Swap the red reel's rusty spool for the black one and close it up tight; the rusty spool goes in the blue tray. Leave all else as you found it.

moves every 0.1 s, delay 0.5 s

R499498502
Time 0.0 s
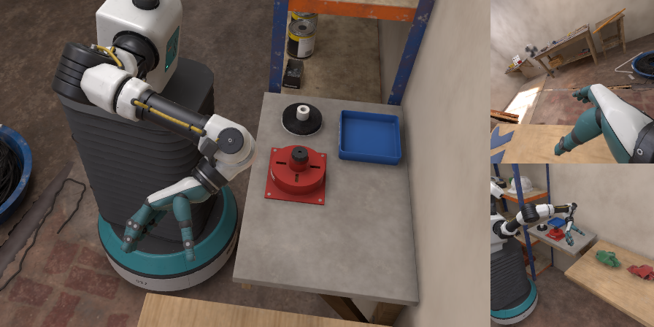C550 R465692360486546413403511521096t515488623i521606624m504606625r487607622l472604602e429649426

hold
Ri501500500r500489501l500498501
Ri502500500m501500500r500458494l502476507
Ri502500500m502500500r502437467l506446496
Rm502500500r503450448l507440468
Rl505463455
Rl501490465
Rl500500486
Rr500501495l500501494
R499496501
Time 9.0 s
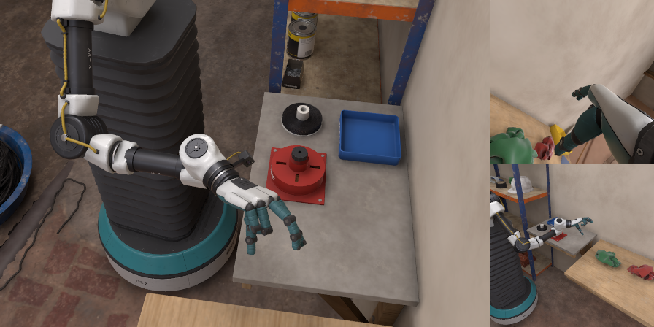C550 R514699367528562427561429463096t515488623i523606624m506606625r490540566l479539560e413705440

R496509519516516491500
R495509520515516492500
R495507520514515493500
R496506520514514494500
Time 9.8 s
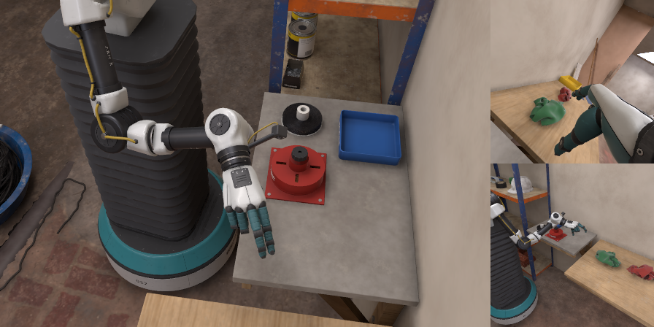C550 R509712382521586454507452413096t515488623i523606624m506606625r490540566l479539560e429714455

R497502517508509497500
R497501516507508498500
R498501514506506498500
R498501512506505498500
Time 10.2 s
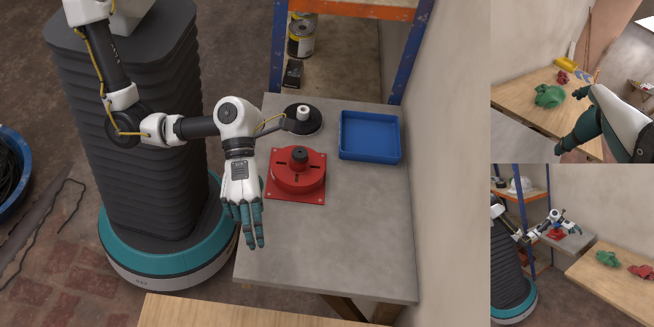C550 R508715391521592468487470406096t515488623i523606624m506606625r490540566l479539560e435715460

R499500510505504499500
R499499508503503500500
R499498506502502500500
hold
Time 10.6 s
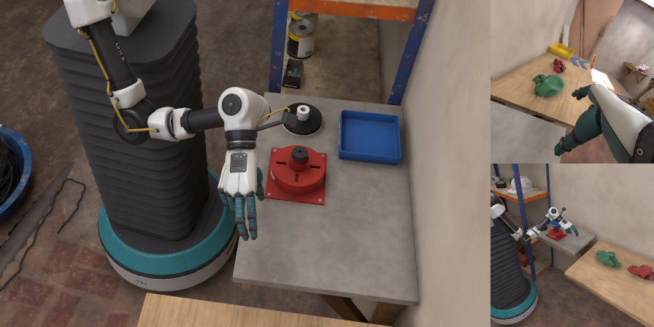C550 R507716397522594475476480405096t515488623i523606624m506606625r490540566l479539560e439715463

hold
R500499501
hold
hold
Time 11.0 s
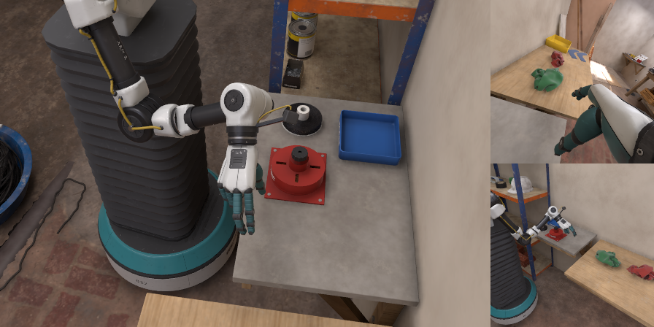C550 R507716400521595478472484405096t515488623i523606624m506606625r490540566l479539560e441715464

hold
hold
R499497502
R499496503
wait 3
B498502505
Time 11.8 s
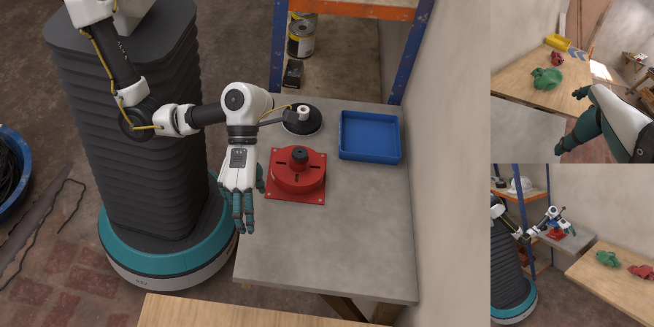C550 R507716400521595478472485405096t515488623i523606624m506606625r490540566l479539560e441715464

B494506518
B489512536
B484516551
B480520562
B478522567
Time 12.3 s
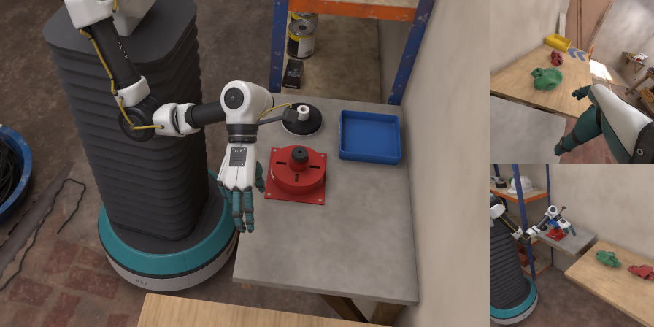C550 R507716400521595478472485405096t515488623i523606624m506606625r490540566l479539560e441715465

B479521565
B481519560
B486515546
B490510531
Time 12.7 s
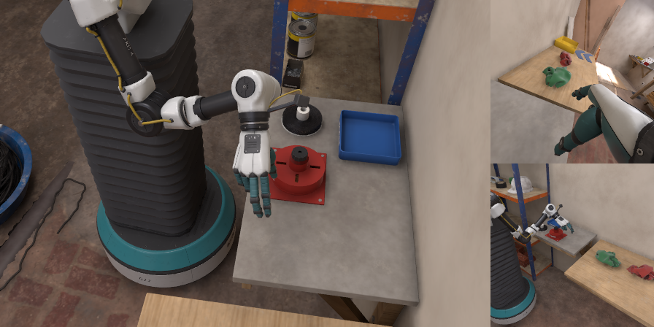C550 R519716417524595481483485403096t515488623i523606624m506606625r490540566l479539560e447715476

R501500499 B495504514
hold
hold
hold
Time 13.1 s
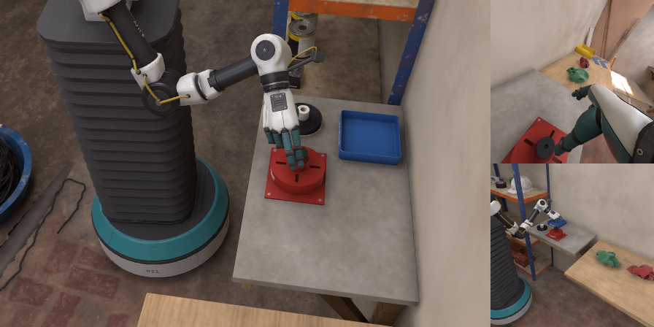C550 R533716447527595485501484401096t515488623i523606624m506606625r490540566l479539560e452715490

hold
hold
hold
hold
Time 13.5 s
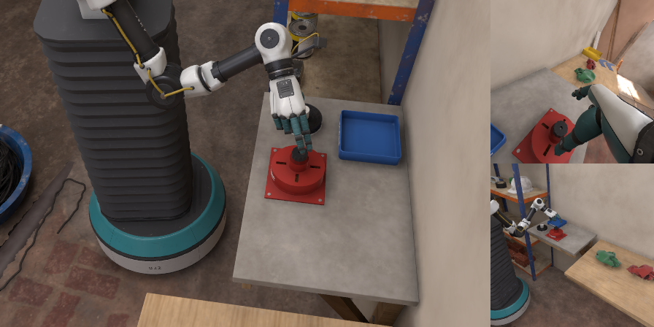C550 R535716453527595487505485401096t515488623i523606624m506606625r490540566l479539560e452715492

hold
R500505500502500504500t500505501i500492501m500494500
R500512500505501509500t500512501i500485501m500488500
R501515500506501513500t500513501i500486501m500488500
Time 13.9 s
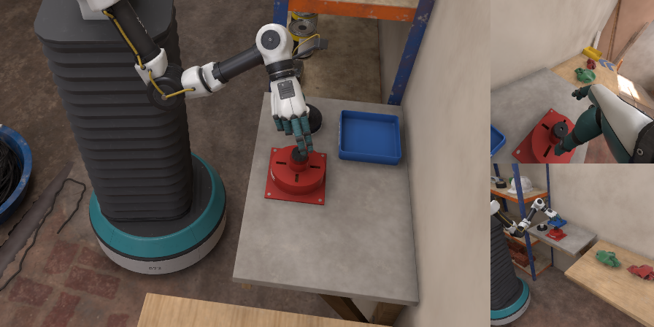C550 R536716453527595486505484401096t515488623i523606624m506606625r490540566l479539560e452715492

R501516500507501514500t500513500i501489500m500488500
R501518500507501514500t500510500i501496500m500489500
R500518500506501512500t500506500i500497500m500495500
R500518500503500507500t500502500i499500500m501500500
